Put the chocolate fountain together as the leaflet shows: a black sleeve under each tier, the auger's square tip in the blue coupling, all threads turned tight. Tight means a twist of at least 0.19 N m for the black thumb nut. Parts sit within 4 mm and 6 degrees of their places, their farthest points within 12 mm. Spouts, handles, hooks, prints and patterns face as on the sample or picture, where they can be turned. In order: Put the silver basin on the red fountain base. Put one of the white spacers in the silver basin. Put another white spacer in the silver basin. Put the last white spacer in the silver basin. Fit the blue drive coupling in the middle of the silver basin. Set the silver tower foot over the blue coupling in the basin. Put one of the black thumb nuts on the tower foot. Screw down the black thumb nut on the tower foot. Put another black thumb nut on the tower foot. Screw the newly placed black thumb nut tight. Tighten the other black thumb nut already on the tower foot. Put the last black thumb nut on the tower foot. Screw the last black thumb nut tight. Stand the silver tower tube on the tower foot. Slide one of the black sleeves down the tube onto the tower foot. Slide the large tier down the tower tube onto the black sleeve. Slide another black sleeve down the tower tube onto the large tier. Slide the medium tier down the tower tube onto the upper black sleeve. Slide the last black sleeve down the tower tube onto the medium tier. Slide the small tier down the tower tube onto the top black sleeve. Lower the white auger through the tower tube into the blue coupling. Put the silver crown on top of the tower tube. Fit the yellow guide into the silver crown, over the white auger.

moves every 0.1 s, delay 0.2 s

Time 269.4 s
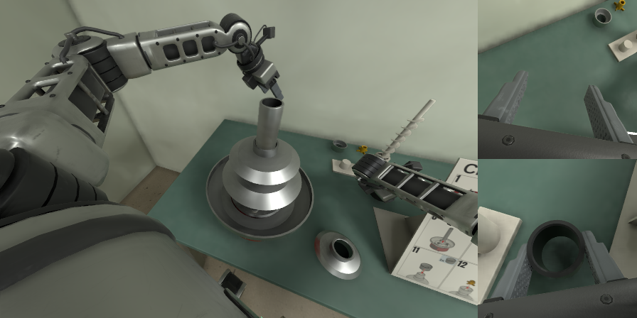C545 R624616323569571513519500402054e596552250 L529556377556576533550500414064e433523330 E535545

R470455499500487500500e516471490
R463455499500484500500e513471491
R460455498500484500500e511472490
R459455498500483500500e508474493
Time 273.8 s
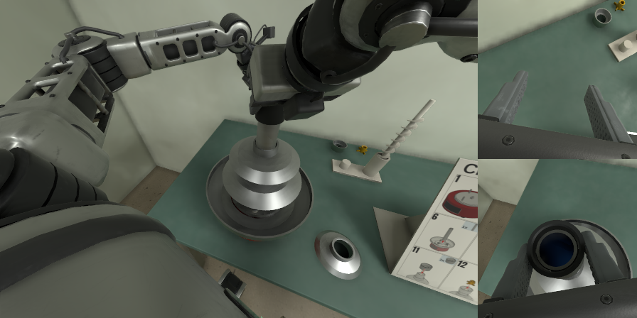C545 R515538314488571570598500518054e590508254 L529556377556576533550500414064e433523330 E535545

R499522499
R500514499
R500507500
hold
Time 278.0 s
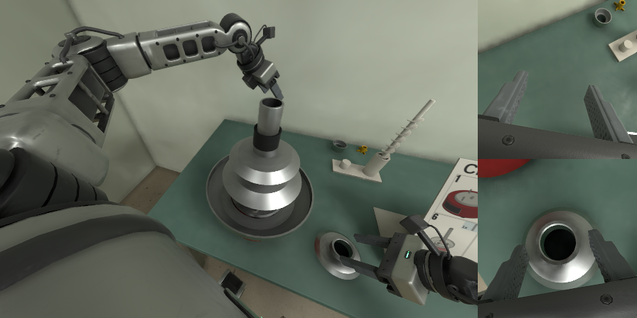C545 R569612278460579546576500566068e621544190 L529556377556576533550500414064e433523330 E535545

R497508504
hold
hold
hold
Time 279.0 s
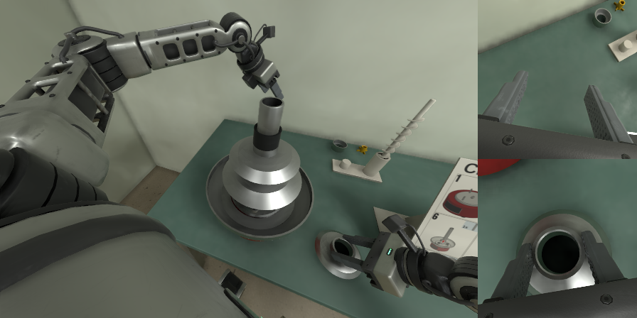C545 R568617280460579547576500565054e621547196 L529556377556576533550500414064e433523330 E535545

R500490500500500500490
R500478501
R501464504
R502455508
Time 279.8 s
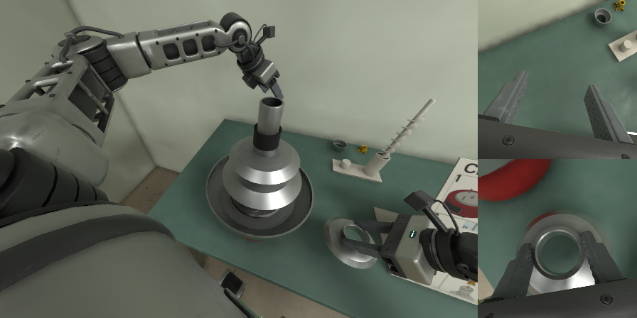C545 R569598284461579547576499565054e622540195 L529556377556576533550500414064e433523330 E535545

R485445516
R480446514
R477446512
R476447511
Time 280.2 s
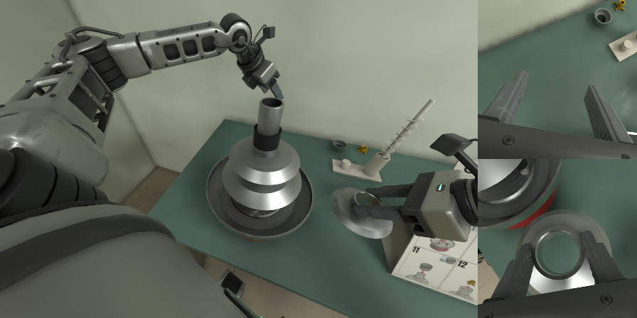C545 R566574292461579547576500565054e622530203 L529556377556576533550500414064e433523330 E535545

R475447511e491471525
R475448511e488469525
R474448511e486469524
R473449511
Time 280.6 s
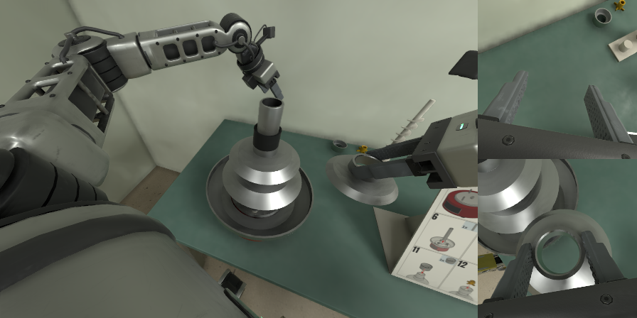C545 R556551297461579547576500565054e619519214 L529556377556576533550500414064e433523330 E535545

R469451512
R464456515
R458465518
R454474520
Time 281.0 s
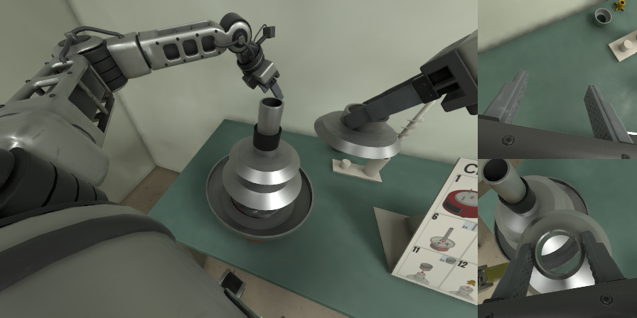C545 R544529301461579547576500565054e612506225 L529556377556576533550500414064e433523330 E535545

R453485520
R456495519
R466506515e476492519
R478514510
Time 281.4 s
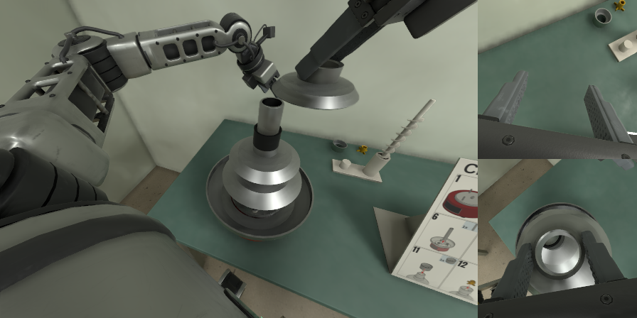C545 R524518309461580546576500565054e598496239 L529556377556576533550500414064e433523330 E535545

R489519505
R496520501
R499513500
R501504500
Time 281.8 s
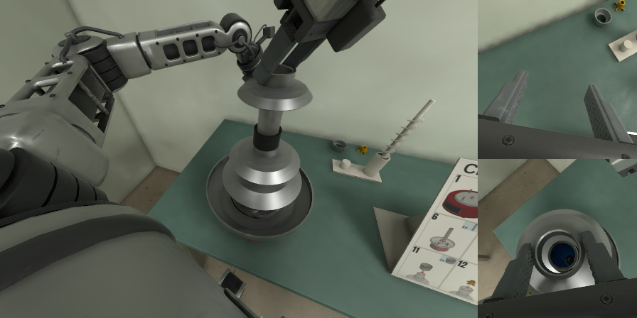C545 R514523314461579547576499565054e591495245 L529556377556576533550500414064e433523330 E535545

hold
hold
R501505499500500501500
R502512499500500502500
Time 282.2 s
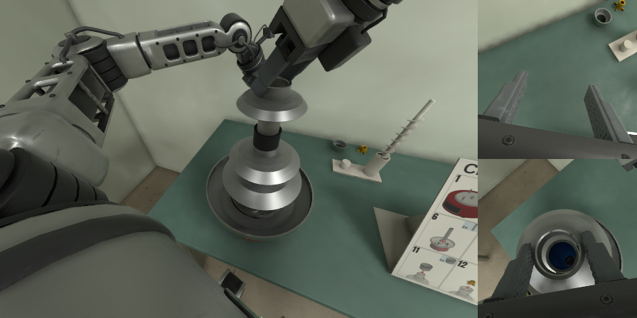C545 R513526314461579547576499565054e591496246 L529556377556576533550500414064e433523330 E535545

R502515500
R501517500
R500523500
R500529500
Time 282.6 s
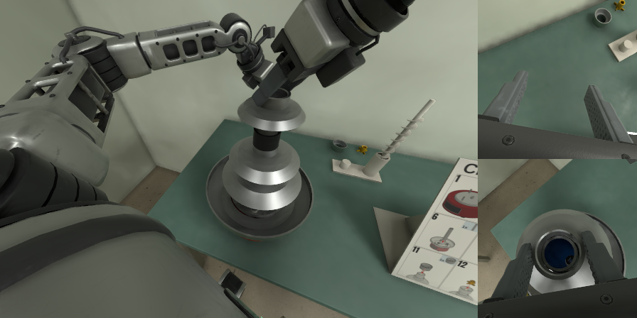C545 R514531314459578547576501565054e593498245 L529556377556576533550500414064e433523330 E535545

R500525499
R500517499
hold
R500502500
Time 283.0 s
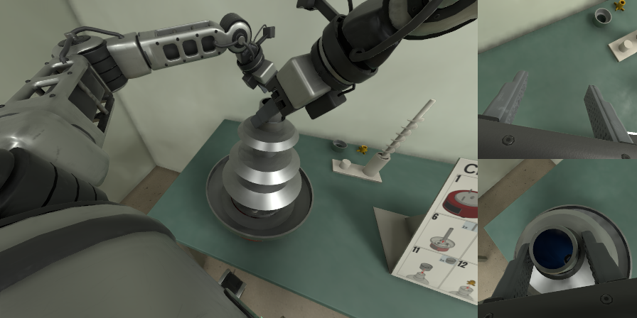C545 R514542314459578547576501565054e595502246 L529556377556576533550500414064e433523330 E535545

R500502500499500500500
hold
R500502500499500500510
hold
hold
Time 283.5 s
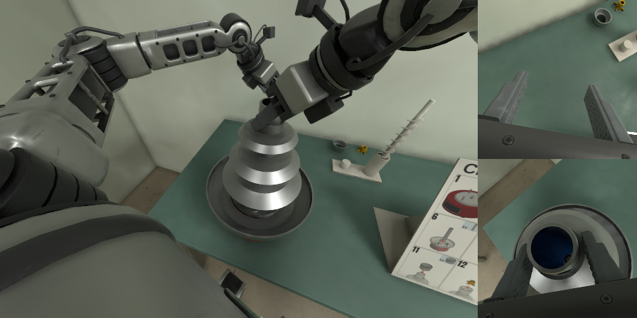C545 R514542314459578547576501565054e595503247 L529556377556576533550500414064e433523330 E535545

hold
R501498499
R504491495
R509483490
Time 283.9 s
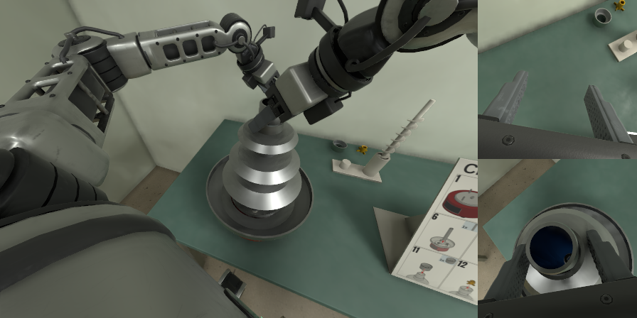C545 R514543314459579546576501565064e595503247 L529556377556576533550500414064e433523330 E535545

R515478488
R521477489501502500500
R529485496501505501500
R537494504501507501500
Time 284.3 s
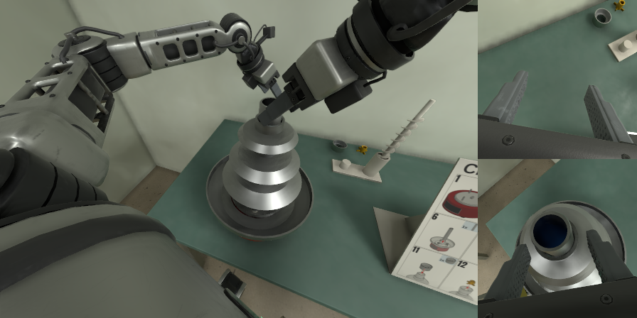C545 R519536310460579547576501565064e598501243 L529556377556576533550500414064e433523330 E535545

R548501512502509502500e519507478
R556503516503511502500
R559503517503512502500
R559504518503513502500
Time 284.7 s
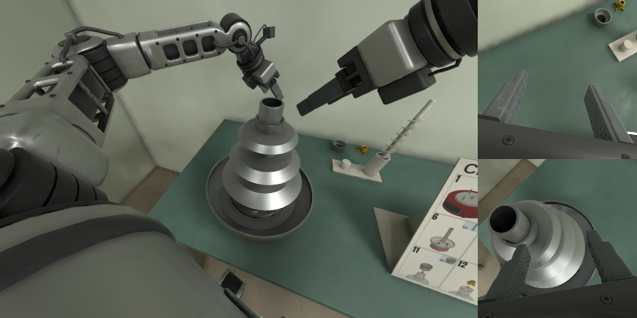C545 R537533312464576554583501555064e606503234 L529556377556576533550500414064e433523330 E535545

R560504518504513501500
R560504517504513501500
R560504516504513501500
R560504517503513501500
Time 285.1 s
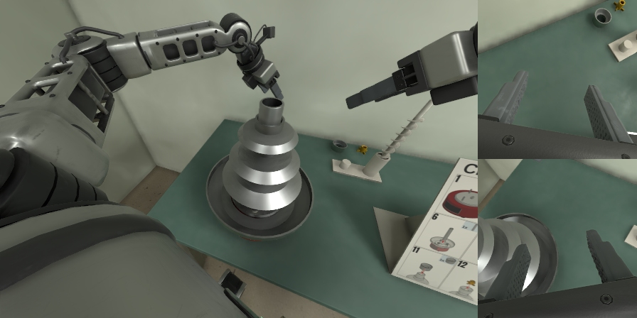C545 R562535320473572563592501539064e613508225 L529556377556576533550500414064e433523330 E535545

R560503517503512500500
R560504517504512500500
R560504516504513500500e502504497
R560504516504513500500
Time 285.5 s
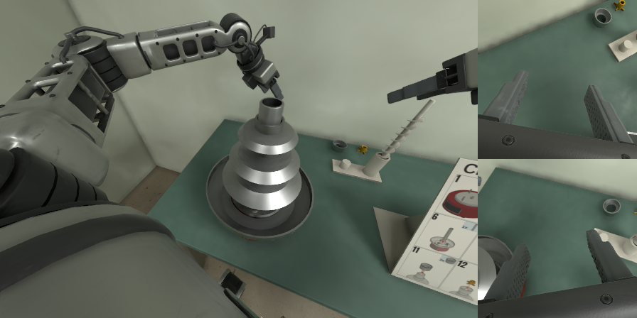C545 R588536327484569571598501521064e616513221 L529556377556576533550500414064e433523330 E535545

R560502516504513500500
R558505516504512500500
R550508517504510500500
R538512518503508500500
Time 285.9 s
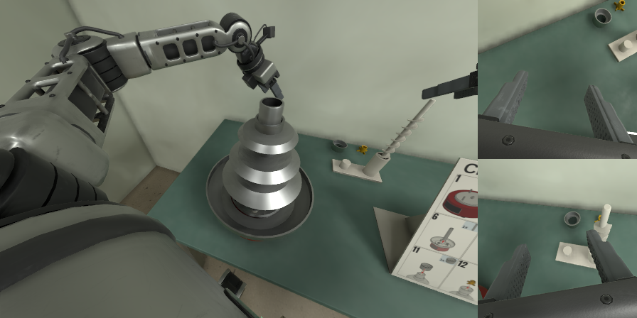C545 R614538334498565576600501503064e617516221 L529556377556576533550500414064e433523330 E535545

R522515517502505499500
R510515515
R503510509500501500500
hold
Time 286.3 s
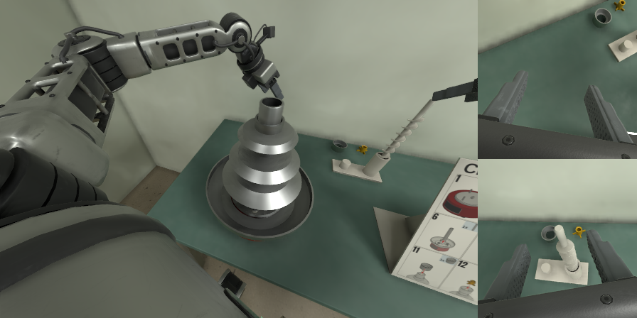C545 R628544341505562578600500493064e615520227 L529556377556576533550500414064e433523330 E535545

hold
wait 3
R499500500
hold
hold
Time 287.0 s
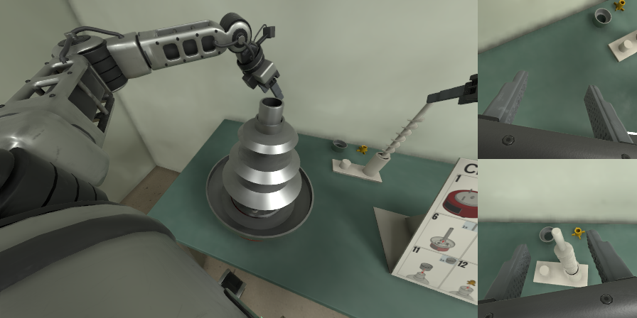C545 R628545343506562578600500492064e614521229 L529556377556576533550500414064e433523330 E535545

hold
R500505505500500500462
R501511510
R501516514500500499500
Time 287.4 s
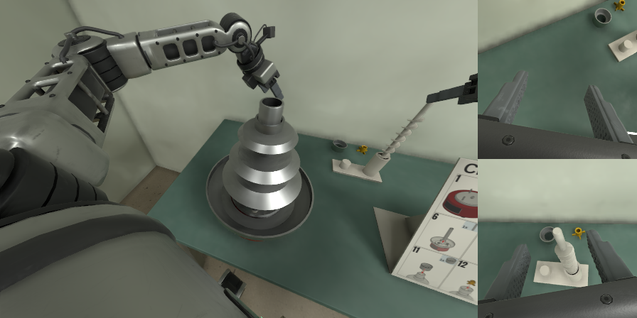C545 R628545343506562578600500492064e614521229 L529556377556576533550500414064e433523330 E535545

R501516514
R501515512
R501511510501500500500
R501506506
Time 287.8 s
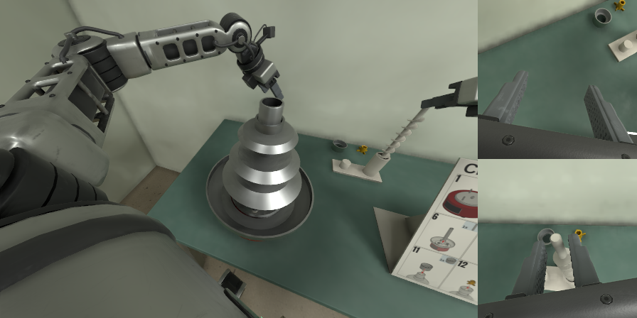C545 R629552349506562578600500492026e612524234 L529556377556576533550500414064e433523330 E535545

hold
hold
hold
R500500500500500500475
hold
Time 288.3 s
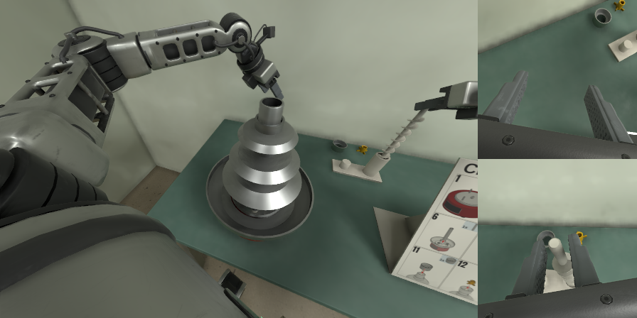C545 R629554351506561579600500492026e610526237 L529556377556576533550500414064e433523330 E535545

hold
hold
R500494500
R500483500
R500470500
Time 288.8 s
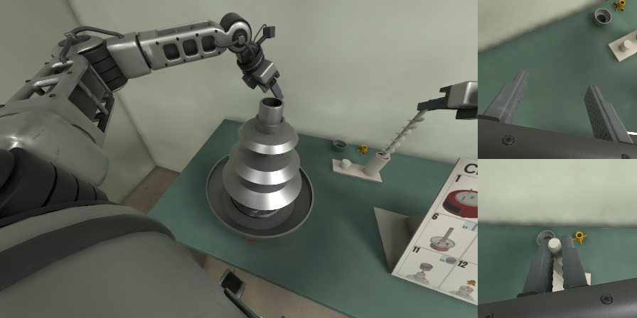C545 R629554351506561579600500492011e610526237 L529556377556576533550500414064e433523330 E535545

R499460500
R499455500
R500454500
R498455498
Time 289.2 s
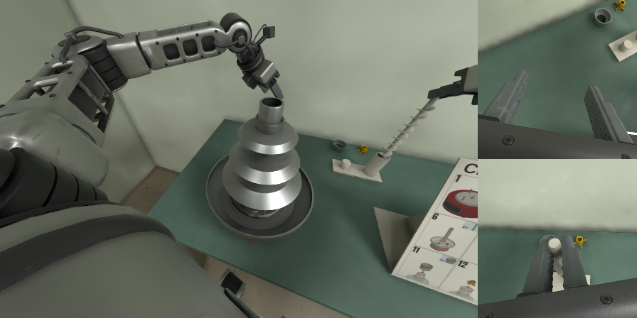C545 R629543351506562579600500492011e609521238 L529556377556576533550500414064e433523330 E535545

R494456495500498500500
R486458490500494500500
R477462482501489500500
R469465475501485500500
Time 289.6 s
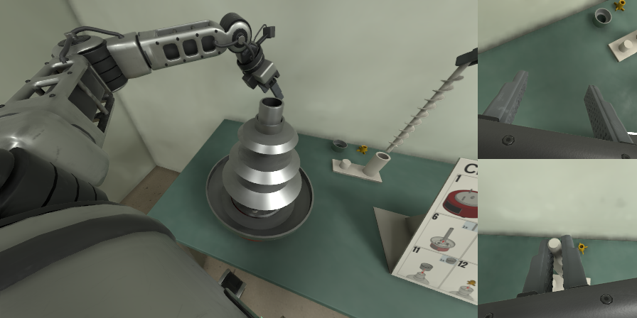C545 R628524350505562579600500494011e605512241 L529556377556576533550500414064e433523330 E535545

R463465470500482500500
R459464468500481499500
R458463467500481500500
R459463466500481500500
